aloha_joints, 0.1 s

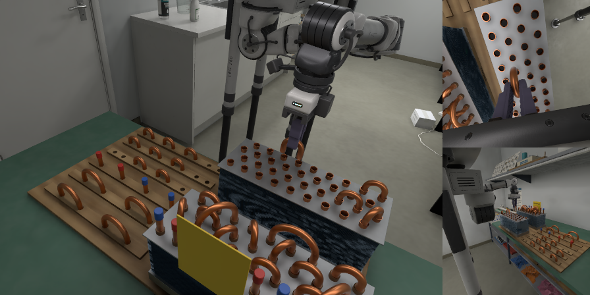R joints -92 103 77 103 74 99 75, 615 295 268, 0 -1 -100, -100 -1 0, 12. Torso joints 672. Base. Camera 1113 415 596, -69 -41 -59, -55 83 7
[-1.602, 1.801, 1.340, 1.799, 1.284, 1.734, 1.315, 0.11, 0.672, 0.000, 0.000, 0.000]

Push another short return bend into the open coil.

[-1.651, 1.786, 1.352, 1.706, 1.322, 1.752, 1.461, 0.00, 0.672, 0.000, 0.000, 0.000]
